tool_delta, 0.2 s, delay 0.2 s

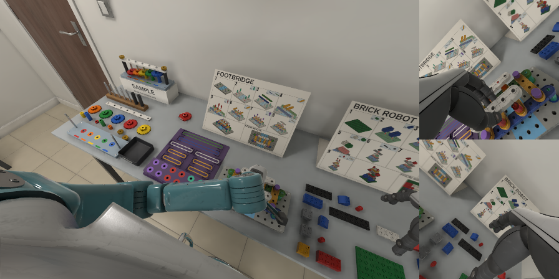R 414 416 104, 0 100 0, 43 0 90, 96, tips 15 -12 123, 21 106 124, 4 106 125. L 139 525 232, 2 100 2, -44 3 -90, 19, tips 15 -29 124, 24 -63 126, 7 -64 125. Base. Camera 669, 0 77 64, 100 0 0

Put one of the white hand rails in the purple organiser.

R500500500 L416471499500500500485t500488497i499507498m499507497 B500500500
